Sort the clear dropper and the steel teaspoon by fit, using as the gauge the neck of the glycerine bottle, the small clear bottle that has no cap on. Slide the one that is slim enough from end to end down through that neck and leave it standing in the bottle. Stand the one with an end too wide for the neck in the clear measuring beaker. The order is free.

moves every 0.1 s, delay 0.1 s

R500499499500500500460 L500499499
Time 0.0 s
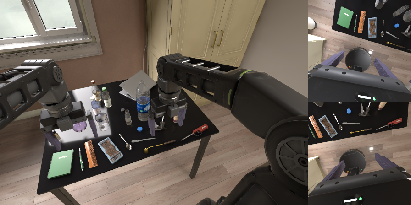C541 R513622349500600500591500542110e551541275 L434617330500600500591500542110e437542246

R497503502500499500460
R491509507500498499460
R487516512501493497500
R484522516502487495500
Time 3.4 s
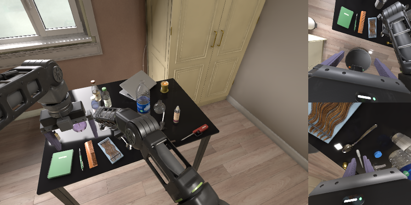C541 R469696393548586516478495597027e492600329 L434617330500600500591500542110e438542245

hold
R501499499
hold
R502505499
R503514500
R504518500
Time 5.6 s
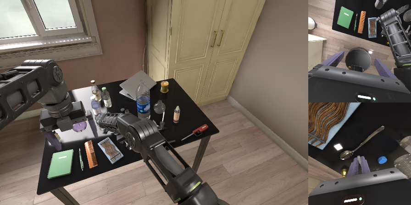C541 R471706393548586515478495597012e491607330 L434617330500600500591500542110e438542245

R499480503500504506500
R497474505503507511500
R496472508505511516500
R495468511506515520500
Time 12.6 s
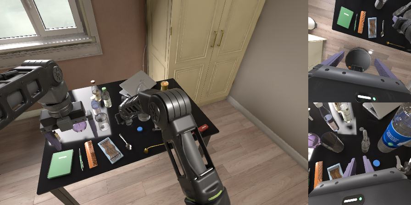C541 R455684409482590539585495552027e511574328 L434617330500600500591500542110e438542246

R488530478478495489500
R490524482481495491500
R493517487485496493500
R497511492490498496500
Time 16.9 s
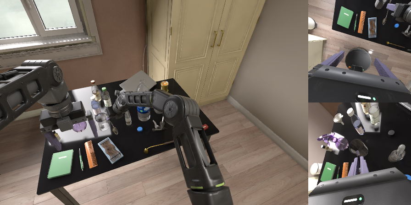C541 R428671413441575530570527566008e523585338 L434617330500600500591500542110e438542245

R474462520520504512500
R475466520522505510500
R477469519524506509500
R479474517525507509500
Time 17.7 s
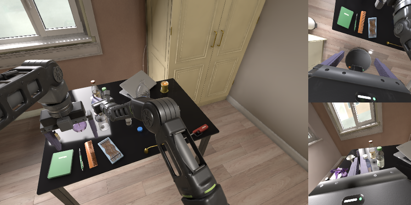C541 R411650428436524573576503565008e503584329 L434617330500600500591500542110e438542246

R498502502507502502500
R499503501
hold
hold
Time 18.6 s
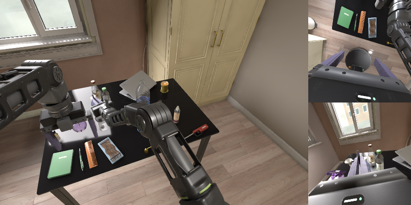C541 R410653429437518576577500564008e500588330 L434617330500600500591500542110e438542245

R503525496
R503531495
R504534495
R504532495
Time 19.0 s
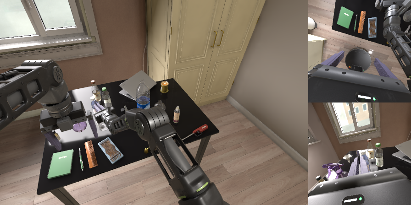C541 R412667427437518576577500564008e499596332 L434617330500600500591500542110e438542245

R503527496
R502522496
R502517497
R502512498
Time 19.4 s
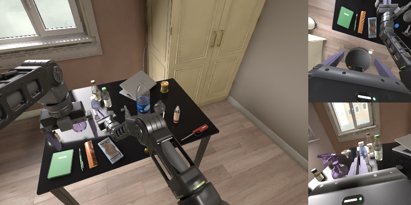C541 R413677426437518576577500564008e498604333 L434617330500600500591500542110e438542245

R502508498
R501503499
R501501499
hold
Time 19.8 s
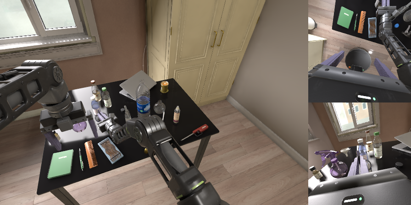C541 R413680426437518576577500564008e497606334 L434617330500600500591500542110e438542245

hold
R500499499
hold
hold
hold
R500499499500500500511
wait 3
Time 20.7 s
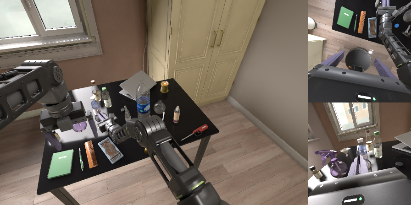C541 R413680426437518576577500564015e497606334 L434617330500600500591500542110e438542245

hold
hold
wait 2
R502493498500500500508
R504486496
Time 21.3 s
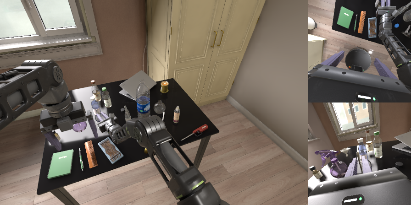C541 R413680426437519576577500564019e498605333 L434617330500600500591500542110e438542245

R506480492
R510477487
R516478480
R520481475
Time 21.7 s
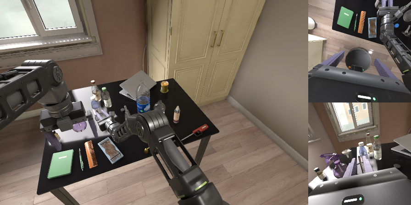C541 R417671421437518576577500564027e501592332 L434617330500600500591500542110e438542245

R520485475
R517488479
R513491485
R508494490
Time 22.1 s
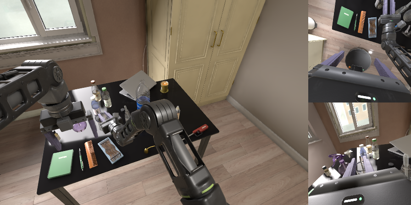C541 R424666412437519576577500564027e505582330 L434617330500600500591500542110e438542246

R504497494
hold
hold
hold
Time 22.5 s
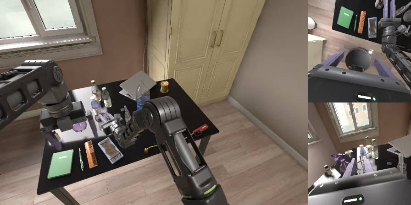C541 R426665410437519576577500564027e506581330 L434617330500600500591500542110e438542246

hold
hold
hold
hold
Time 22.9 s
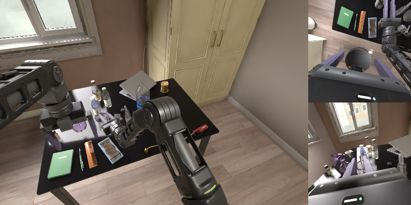C541 R426665410437519576577500564027e506581330 L434617330500600500591500542110e438542246

hold
hold
hold
hold
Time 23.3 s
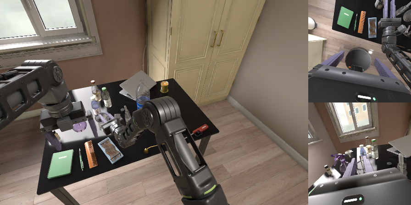C541 R426665410437519576577500564027e506581330 L434617330500600500591500542110e438542246

done
